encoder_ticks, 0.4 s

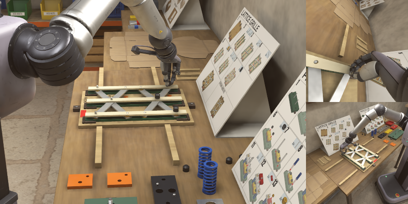R joints 121 1 -3 79 32 -7 -33, 641 -173 49, 0 0 -100, 100 1 0, 9, tips 12 27 104, 20 48 105, 5 48 105, -8 35 49. Torso joints 728. Base. Camera -737 -766 628, 83 39 -40, 43 -90 1
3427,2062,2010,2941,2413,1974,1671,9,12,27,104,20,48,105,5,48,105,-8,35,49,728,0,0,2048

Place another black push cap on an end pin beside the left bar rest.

3425,2064,2011,2940,2412,1975,1670,7,12,27,105,20,47,105,5,47,105,-8,35,50,728,0,0,2048
